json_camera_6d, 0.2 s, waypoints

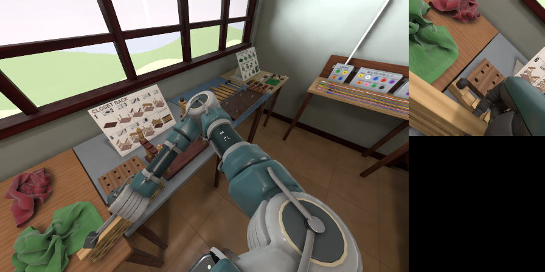R -294 271 521, -5 69 72, -84 -42 34, 14, tips 15 26 124, 15 66 125, 6 44 66, -9 40 58, -21 40 53. Base. Camera 668, 0 -71 -70
{"arm": {"position": [-0.294, 0.271, 0.521], "rotation": [-0.537, 0.588, -0.604, -0.842, -0.417, 0.342], "gripper": 0.014, "thumb": [0.015, 0.026, 0.124], "index": [0.015, 0.066, 0.125], "middle": [0.006, 0.044, 0.066], "ring": [-0.009, 0.040, 0.058], "little": [-0.021, 0.040, 0.053]}, "base": [0.000, 0.000, 0.000]}

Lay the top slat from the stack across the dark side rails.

{"arm": {"position": [-0.296, 0.260, 0.511], "rotation": [-0.536, 0.590, -0.604, -0.843, -0.415, 0.343], "gripper": 0.000, "thumb": [0.016, 0.039, 0.120], "index": [0.017, 0.054, 0.122], "middle": [0.006, 0.044, 0.063], "ring": [-0.010, 0.041, 0.057], "little": [-0.021, 0.041, 0.052]}, "base": [0.000, 0.000, 0.000]}
